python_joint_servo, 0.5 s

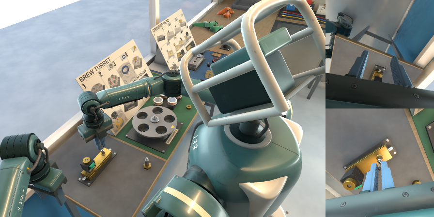R joints 88 -6 -86 60 -94 93 -104, 495 91 92, 0 0 -100, -18 -98 0, 9. L joints 112 72 -99 114 -79 98 -27, 391 332 178, 1 0 -100, 94 34 1, 48. Torso joints 355. Base. Camera -30 390 761, 46 -60 -66, -79 -61 0
right.servo_j([1.536, -0.113, -1.504, 1.045, -1.637, 1.617, -1.810])
right.gripper.move(0.009)
left.servo_j([1.956, 1.257, -1.724, 1.993, -1.379, 1.708, -0.479])
left.gripper.move(0.048)
torso.move(0.355)
base.move(0.000, 0.000, 0.000)

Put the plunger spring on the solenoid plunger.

right.servo_j([1.520, -0.113, -1.515, 1.045, -1.646, 1.601, -1.810])
right.gripper.move(0.008)
